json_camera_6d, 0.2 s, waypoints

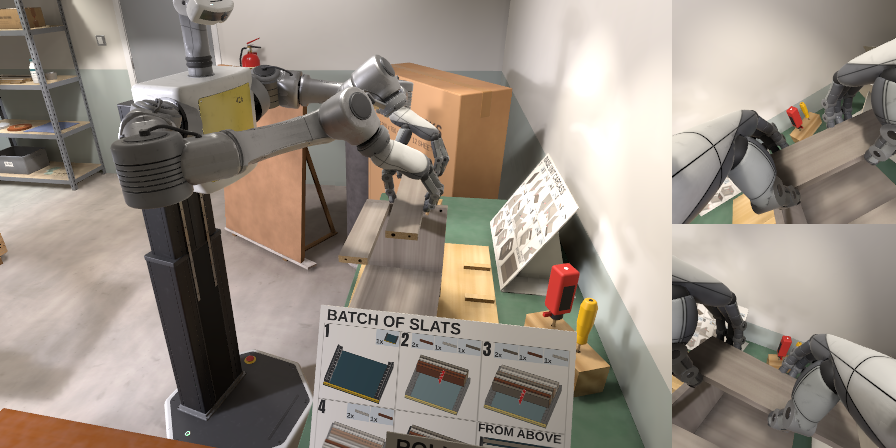R 153 -55 976, 12 70 70, 96 9 -26, 53, tips 13 16 134, 25 84 135, 6 85 135, -11 86 132. L 182 -112 1063, -2 95 30, -96 -9 25, 54, tips 13 -14 134, 25 -84 136, 7 -84 135, -11 -84 131. Base. Camera 1509, -3 -89 -45
{"right": {"position": [0.153, -0.055, 0.976], "rotation": [0.244, -0.704, 0.667, 0.962, 0.091, -0.257], "gripper": 0.053, "thumb": [0.013, 0.016, 0.134], "index": [0.025, 0.084, 0.135], "middle": [0.006, 0.085, 0.135], "ring": [-0.011, 0.086, 0.132]}, "left": {"position": [0.182, -0.112, 1.063], "rotation": [-0.269, 0.283, -0.921, -0.963, -0.095, 0.252], "gripper": 0.054, "thumb": [0.013, -0.014, 0.134], "index": [0.025, -0.084, 0.136], "middle": [0.007, -0.084, 0.135], "ring": [-0.011, -0.084, 0.131]}, "base": [0.000, 0.000, 0.000]}

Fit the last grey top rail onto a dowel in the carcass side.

{"right": {"position": [0.153, -0.055, 0.976], "rotation": [0.245, -0.704, 0.667, 0.962, 0.090, -0.258], "gripper": 0.039, "thumb": [0.019, 0.071, 0.112], "index": [0.023, 0.052, 0.126], "middle": [0.006, 0.066, 0.130], "ring": [-0.011, 0.077, 0.130]}, "left": {"position": [0.182, -0.112, 1.063], "rotation": [-0.265, 0.279, -0.923, -0.964, -0.094, 0.249], "gripper": 0.054, "thumb": [0.013, -0.013, 0.134], "index": [0.024, -0.085, 0.136], "middle": [0.007, -0.085, 0.135], "ring": [-0.011, -0.085, 0.131]}, "base": [0.000, 0.000, 0.000]}
